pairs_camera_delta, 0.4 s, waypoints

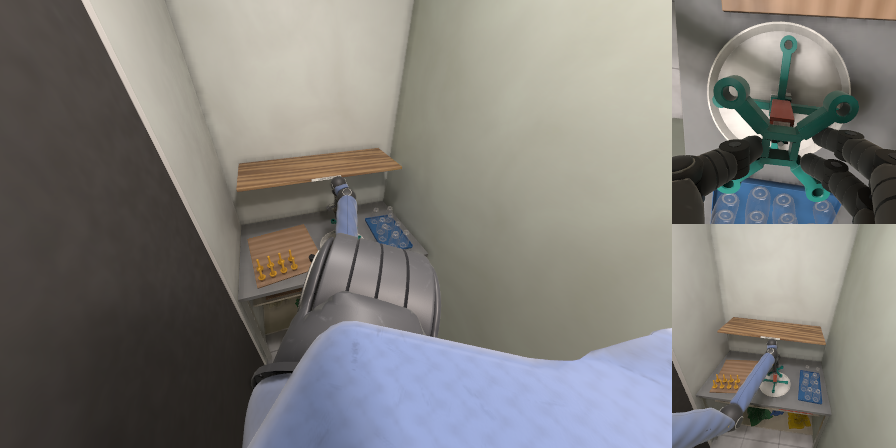R 43 -7 1283, 12 72 68, -39 -60 70, 41, tips 0 -31 176, 15 37 178, -15 28 178. Base. Head -77 38. Camera 1759, 0 -78 -62

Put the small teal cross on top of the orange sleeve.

position x=-2 y=+18 z=+14 rotation rx=-0.1 ry=-1.1 rz=-0.2 grip=-15 thumb thumb_x=+0 thumb_y=+22 thumb_z=-8 index index_x=+0 index_y=-18 index_z=-5 middle middle_x=+0 middle_y=-20 middle_z=-6 | base forward=+0 left=+0 turn_left=+0.0 | head pan=+0.1 tilt=+0.0
